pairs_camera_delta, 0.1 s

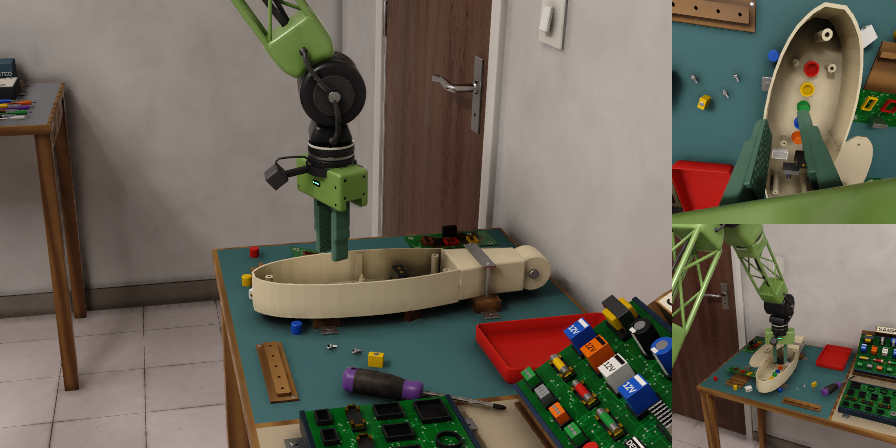R -6 45 1299, 0 93 36, -55 -30 78, 29. Base. Camera 1414, 0 -93 -36

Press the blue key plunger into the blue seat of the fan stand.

position x=-19 y=+6 z=-14 rotation rx=+0.0 ry=-17.8 rz=-6.6 | base forward=+0 left=+0 turn_left=+0.0
